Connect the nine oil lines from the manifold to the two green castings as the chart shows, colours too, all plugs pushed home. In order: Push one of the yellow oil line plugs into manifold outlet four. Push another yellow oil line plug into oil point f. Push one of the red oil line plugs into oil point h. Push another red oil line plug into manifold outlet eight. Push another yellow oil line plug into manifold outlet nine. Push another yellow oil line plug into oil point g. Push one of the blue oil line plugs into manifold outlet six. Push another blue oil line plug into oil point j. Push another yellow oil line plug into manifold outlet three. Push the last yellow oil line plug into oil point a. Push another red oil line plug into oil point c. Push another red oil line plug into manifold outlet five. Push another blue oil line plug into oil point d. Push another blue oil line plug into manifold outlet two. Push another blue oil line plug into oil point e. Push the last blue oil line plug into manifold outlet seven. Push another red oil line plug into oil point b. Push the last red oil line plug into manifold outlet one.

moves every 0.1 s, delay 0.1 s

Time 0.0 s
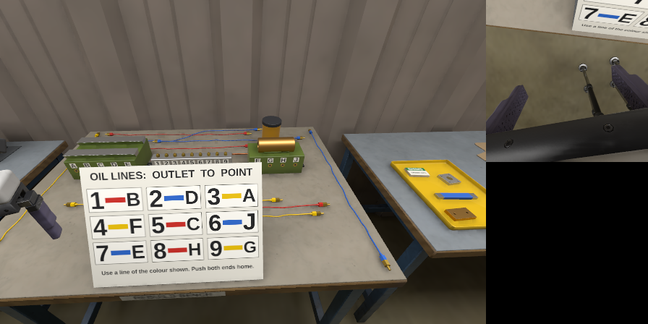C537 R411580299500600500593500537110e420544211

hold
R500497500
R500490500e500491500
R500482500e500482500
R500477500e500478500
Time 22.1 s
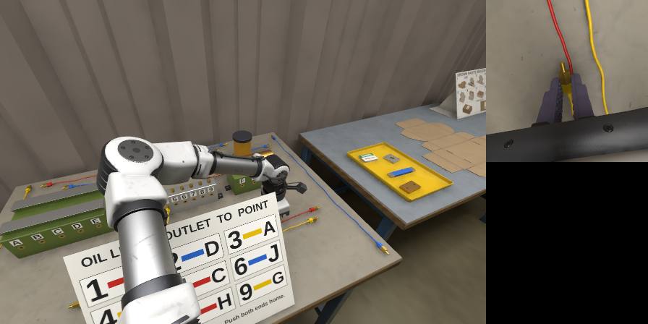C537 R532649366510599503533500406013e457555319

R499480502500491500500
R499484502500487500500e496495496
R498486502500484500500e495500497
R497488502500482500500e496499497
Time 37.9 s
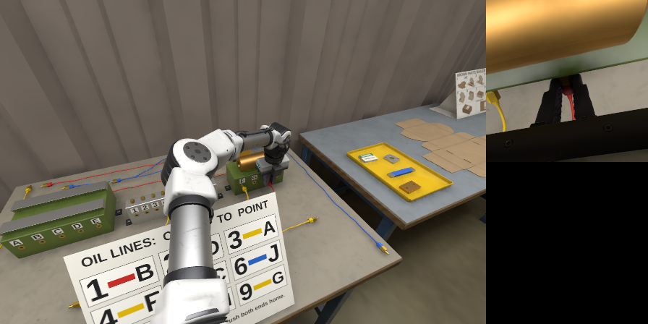C537 R530645406496599510593500538014e479565330

R496500510
R495500511e505499501
R496500509e503497500
R498500505
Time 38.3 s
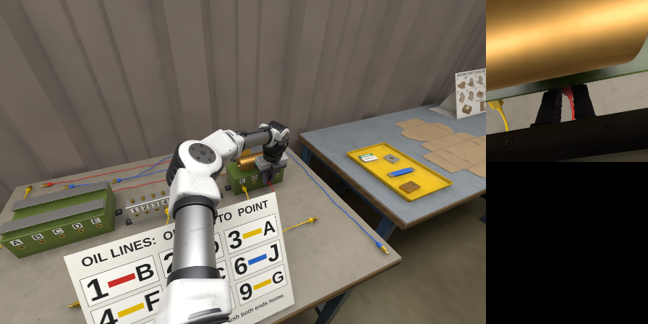C537 R529645407496599509593500538014e481565330

R499500501
R500500498
R501500497
hold
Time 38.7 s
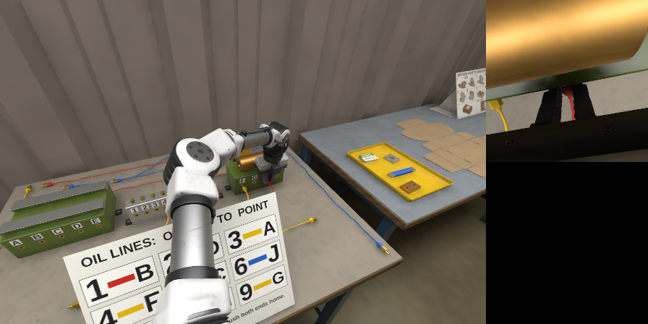C537 R529645407496599512593499538014e480564329

hold
R500499499499499500510
R500499499499500500508
hold
hold
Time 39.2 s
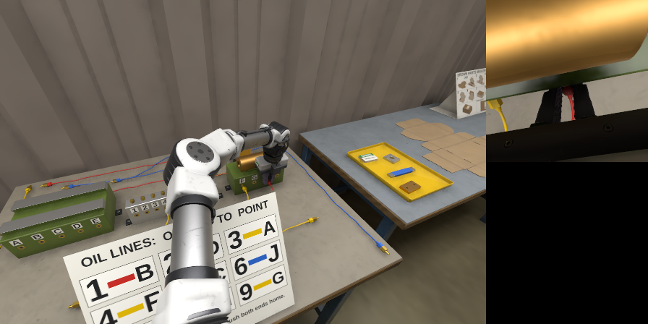C537 R529645407496599511593500538020e480564329

hold
hold
hold
hold
R500489499
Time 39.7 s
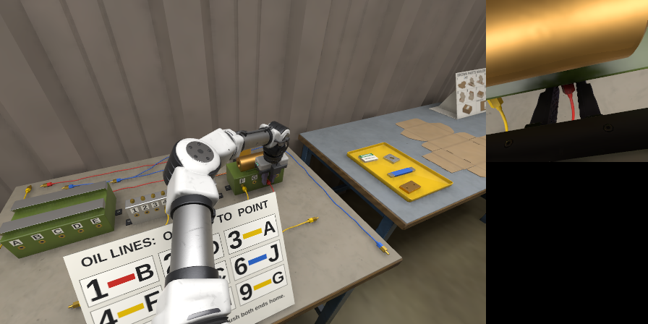C537 R529645407496599511593500538022e480564329

R500477498500499500500
R498470496500497500500
R493472493500494500500e493479494
R481480487499491500500
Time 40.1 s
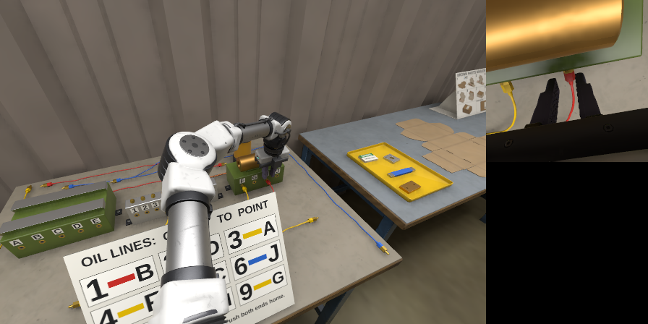C537 R527633404495599511590500544022e478557327

R470487480499488500500
R462493473499486499500
R458496469499485499500e454492479
R457498468498485499500e451504478
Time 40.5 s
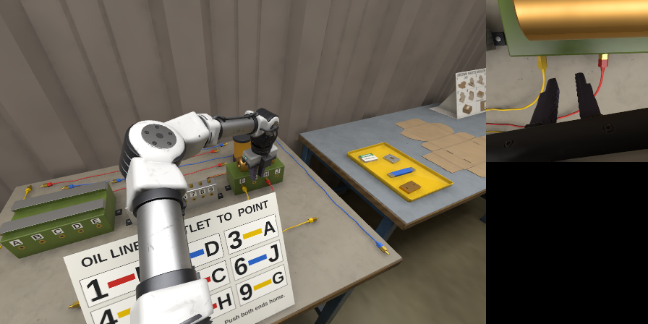C537 R513630394494599509581500559022e461551320

R457499468498485499500e454503475
R458500468499484499500e456505473
R458500468499484499500
R457500468498484499500
